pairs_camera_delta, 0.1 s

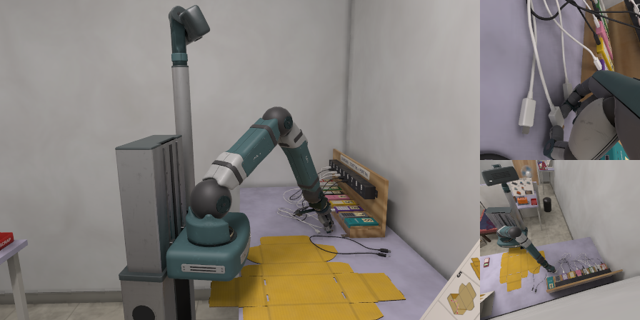R 381 301 1380, 37 93 6, 35 -20 92, 5, tips 17 32 106, 19 60 107, 6 44 63. Base. Camera 580, -3 -98 -20

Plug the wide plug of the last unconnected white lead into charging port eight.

position x=-3 y=+2 z=+0 rotation rx=+4.9 ry=+9.7 rz=+11.1 grip=-5 thumb thumb_x=+1 thumb_y=+6 thumb_z=-3 index index_x=+1 index_y=-6 index_z=-2 middle middle_x=+0 middle_y=+1 middle_z=-1 | base forward=+0 left=+0 turn_left=+0.0
